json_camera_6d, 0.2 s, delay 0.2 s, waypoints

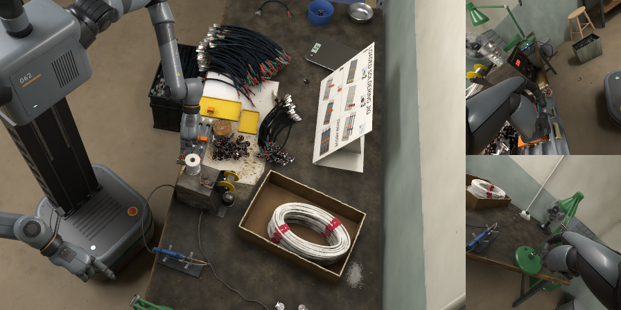R -396 332 1387, 19 64 75, 85 27 -45, 0, tips 35 77 94, 30 110 121, 6 40 64, -13 37 60. L -173 -44 1850, -5 55 84, 0 -84 55, 3, tips 17 -32 108, 25 -58 109, 6 -45 64, -14 -42 56. Base. Camera 2322, 4 -54 -84
{"right": {"position": [-0.396, 0.332, 1.387], "rotation": [0.485, -0.724, 0.491, 0.853, 0.267, -0.449], "gripper": 0.000, "thumb": [0.035, 0.077, 0.094], "index": [0.030, 0.110, 0.121], "middle": [0.006, 0.040, 0.064], "ring": [-0.013, 0.037, 0.060]}, "left": {"position": [-0.173, -0.044, 1.850], "rotation": [-0.999, -0.022, -0.040, -0.004, -0.838, 0.546], "gripper": 0.003, "thumb": [0.017, -0.032, 0.108], "index": [0.025, -0.058, 0.109], "middle": [0.006, -0.045, 0.064], "ring": [-0.014, -0.042, 0.056]}, "base": [0.000, 0.000, 0.000]}

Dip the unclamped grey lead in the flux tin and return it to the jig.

{"right": {"position": [-0.396, 0.332, 1.387], "rotation": [0.483, -0.721, 0.496, 0.854, 0.264, -0.447], "gripper": 0.000, "thumb": [0.035, 0.077, 0.095], "index": [0.030, 0.109, 0.121], "middle": [0.006, 0.041, 0.065], "ring": [-0.013, 0.037, 0.060]}, "left": {"position": [-0.173, -0.043, 1.852], "rotation": [-0.999, -0.018, -0.034, -0.003, -0.844, 0.536], "gripper": 0.001, "thumb": [0.018, -0.039, 0.105], "index": [0.025, -0.051, 0.105], "middle": [0.006, -0.045, 0.064], "ring": [-0.013, -0.042, 0.057]}, "base": [0.000, 0.000, -0.001]}
